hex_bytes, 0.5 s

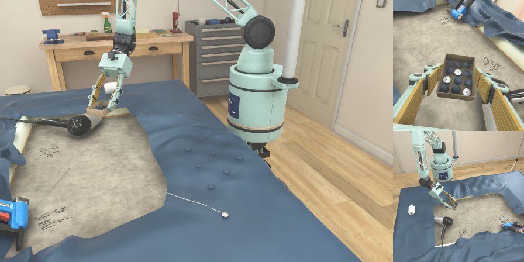R -409 461 1212, -21 65 -73, -96 1 28, 78. Base. Camera 1375, 0 44 90, 100 1 0

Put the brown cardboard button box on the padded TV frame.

5C5CB2551505808A8A942800800800
